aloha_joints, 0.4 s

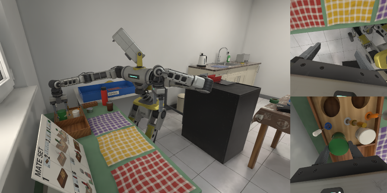R joints 76 46 -71 66 -103 94 128, 546 -352 118, 0 0 -100, -94 34 0, 60. L joints 93 91 -67 139 110 -107 11, 250 320 242, 0 0 -100, -64 -77 -1, 110. Torso joints 360. Base. Camera 902 746 592, -73 -58 -35, -62 78 -1
[1.624, 1.588, -1.173, 2.428, 1.916, -1.862, 0.201, 1.00, 1.334, 0.799, -1.236, 1.149, -1.789, 1.649, 2.230, 0.55, 0.360, 0.000, 0.000, 0.000]

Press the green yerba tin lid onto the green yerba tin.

[1.623, 1.590, -1.173, 2.429, 1.915, -1.861, 0.200, 1.00, 1.326, 0.798, -1.238, 1.146, -1.791, 1.639, 2.228, 0.46, 0.360, 0.000, 0.000, 0.000]
